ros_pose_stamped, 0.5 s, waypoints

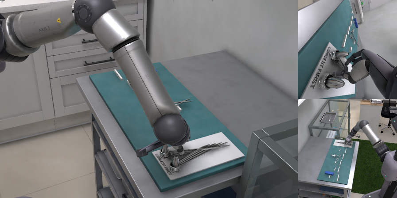R 244 -592 40, 28 -24 -93, 80 60 8, 0, tips 15 31 90, 16 46 92, 6 38 53, -9 36 47. Base. Camera -393 -914 664, 69 47 -55, 58 -81 3
pose: {position: {x: 0.2443, y: -0.5919, z: 0.0402}, orientation: {x: 0.445, y: 0.876, z: -0.046, w: 0.182}}
gripper: {position: 0.0000}
thumb: {thumb_x: 0.0146, thumb_y: 0.0310, thumb_z: 0.0902}
index: {index_x: 0.0164, index_y: 0.0456, index_z: 0.0919}
middle: {middle_x: 0.0058, middle_y: 0.0376, middle_z: 0.0529}
ring: {ring_x: -0.0086, ring_y: 0.0358, ring_z: 0.0469}
base: {forward: 0.0000, left: 0.0000, turn_left: 0.000}

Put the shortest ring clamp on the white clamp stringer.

pose: {position: {x: 0.2437, y: -0.5923, z: 0.0403}, orientation: {x: 0.445, y: 0.876, z: -0.046, w: 0.181}}
gripper: {position: 0.0062}
thumb: {thumb_x: 0.0147, thumb_y: 0.0268, thumb_z: 0.0902}
index: {index_x: 0.0154, index_y: 0.0530, index_z: 0.0918}
middle: {middle_x: 0.0048, middle_y: 0.0370, middle_z: 0.0610}
ring: {ring_x: -0.0085, ring_y: 0.0335, ring_z: 0.0546}
base: {forward: -0.0001, left: 0.0000, turn_left: 0.000}
